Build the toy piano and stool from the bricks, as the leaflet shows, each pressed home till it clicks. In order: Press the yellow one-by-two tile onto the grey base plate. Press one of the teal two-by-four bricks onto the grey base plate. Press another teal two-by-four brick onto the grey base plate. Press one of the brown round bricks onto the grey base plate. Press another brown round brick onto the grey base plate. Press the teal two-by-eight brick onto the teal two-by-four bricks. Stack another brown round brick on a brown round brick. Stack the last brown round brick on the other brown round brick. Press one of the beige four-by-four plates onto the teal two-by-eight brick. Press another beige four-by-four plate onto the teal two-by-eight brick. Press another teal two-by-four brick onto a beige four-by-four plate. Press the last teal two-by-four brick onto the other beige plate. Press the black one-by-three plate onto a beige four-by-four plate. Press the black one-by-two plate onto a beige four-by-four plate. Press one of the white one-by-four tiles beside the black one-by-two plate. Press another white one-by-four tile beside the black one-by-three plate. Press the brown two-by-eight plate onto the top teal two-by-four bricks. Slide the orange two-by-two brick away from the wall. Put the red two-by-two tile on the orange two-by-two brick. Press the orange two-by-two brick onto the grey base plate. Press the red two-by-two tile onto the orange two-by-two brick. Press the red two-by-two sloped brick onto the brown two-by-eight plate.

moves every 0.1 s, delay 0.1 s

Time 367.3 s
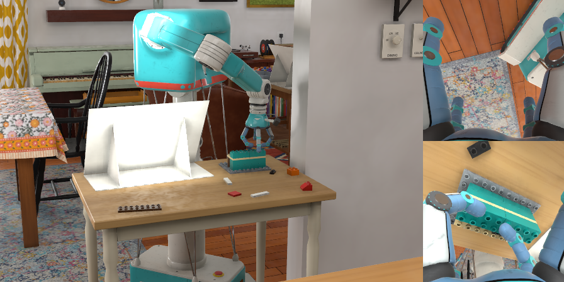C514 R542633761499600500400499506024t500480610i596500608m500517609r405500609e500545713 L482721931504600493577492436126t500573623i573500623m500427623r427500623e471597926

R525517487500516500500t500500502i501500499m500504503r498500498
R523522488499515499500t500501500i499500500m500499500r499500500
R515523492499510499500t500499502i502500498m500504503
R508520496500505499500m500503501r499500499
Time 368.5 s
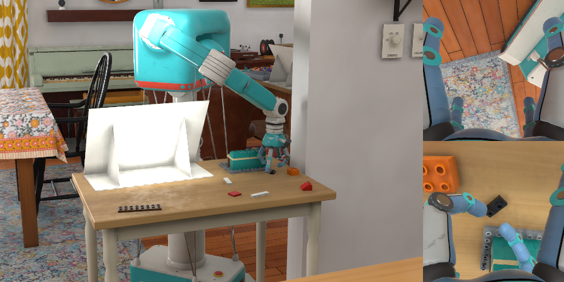C514 R555650754500600500406500535024t500481612i592500612m500519611r404500608e503556721 L482721931504600493577492436126t500573623i573500623m500427623r427500623e471597926

R499511500500501500500
R500506500
R500503500
hold
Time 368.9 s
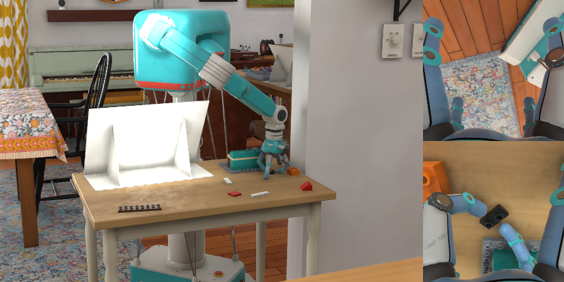C514 R555654754500600500407500537024t500481612i592500612m500519611r404500608e503560723 L482721931504600493577492436126t500573623i573500623m500427623r427500623e471597926

hold
Rt500505499m500496500
hold
Rt500505500m500495501
Rt500504500m500495500
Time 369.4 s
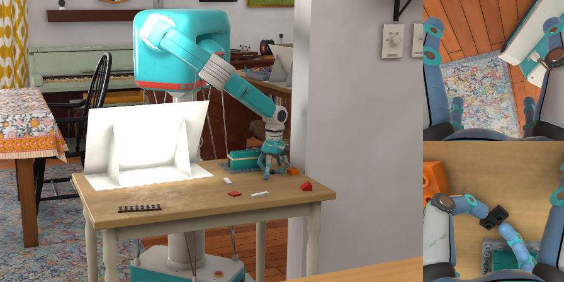C514 R555655754500600500407500537019t500484611i592500612m500517611r404500608e503561723 L482721931504600493577492436126t500573623i573500623m500427623r427500623e471597926

Rt500504500m500495500
Rt500504500m500495500
Rt500501499i504500497m500497498r501500501
Rt500502497i501500499m500494495r504500503
Ri498500502r505500504
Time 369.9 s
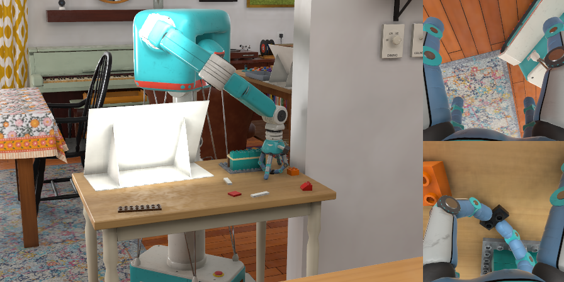C514 R555655754500600500407500537012t500488612i593500612m500513612r404500608e503560723 L482721931504600493577492436126t500573623i573500623m500427623r427500623e471597926

R500498500t500504498i495500504m500494497r505500504
R500496500i495500504r505500504
R500492500i495500504r505500504
R500488500r506500504e502490497
